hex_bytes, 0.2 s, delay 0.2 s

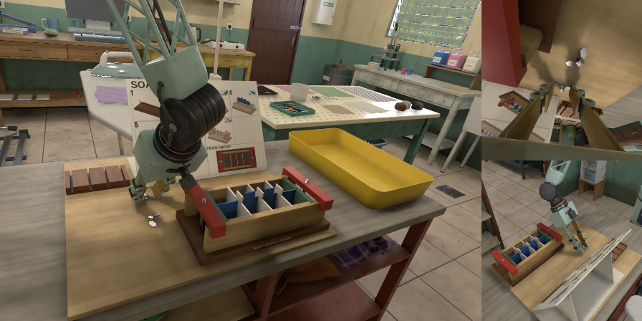R -181 442 643, -36 82 45, -78 0 -62, 41. Camera 484, 6 45 89, 99 -13 0

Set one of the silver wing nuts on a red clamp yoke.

7BC6266D27AA91A779CC0
